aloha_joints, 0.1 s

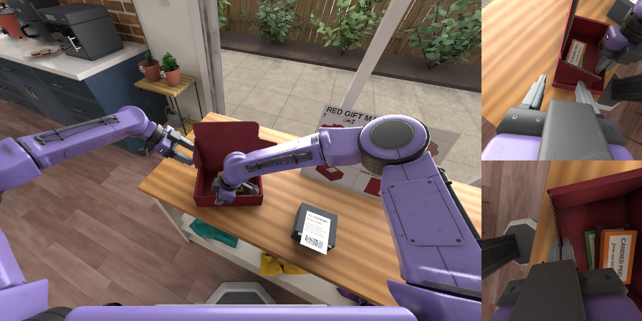R joints 106 9 56 97 -57 -45 -4, 433 80 51, 0 34 -94, 100 2 0, 7. L joints 109 53 58 89 -20 -64 -56, 561 182 158, 6 -65 -75, -100 -7 -2, 60. Torso joints 733. Base. Head 0 50. Camera 124 -1 645, 64 0 -77, 0 -100 0
[1.908, 0.921, 1.017, 1.552, -0.346, -1.122, -0.977, 0.64, 1.857, 0.163, 0.986, 1.700, -1.001, -0.789, -0.078, 0.07, 0.733, 0.000, 0.000, 0.000, 0.001, 0.874]

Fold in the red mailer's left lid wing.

[1.737, 0.837, 1.161, 1.386, -0.094, -1.209, -1.178, 0.53, 1.842, 0.152, 0.979, 1.682, -1.009, -0.780, -0.076, 0.00, 0.732, 0.000, 0.000, 0.000, 0.003, 0.873]
